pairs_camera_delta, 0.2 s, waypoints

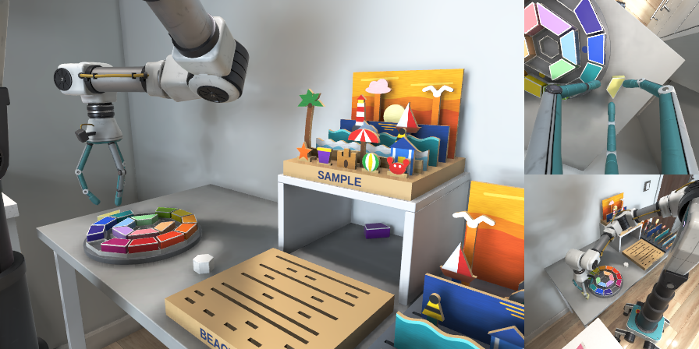R -379 61 950, 2 97 23, -76 -13 64, 50, tips 0 -31 200, 27 16 199, -27 15 199. Base. Camera 346, -2 -97 -24

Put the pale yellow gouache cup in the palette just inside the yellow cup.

position x=-12 y=+6 z=+10 rotation rx=+0.4 ry=-2.4 rz=-0.5 grip=+1 thumb thumb_x=+0 thumb_y=+0 thumb_z=+0 index index_x=+0 index_y=+0 index_z=+0 middle middle_x=+0 middle_y=+0 middle_z=+0 | base forward=+0 left=+0 turn_left=+0.0
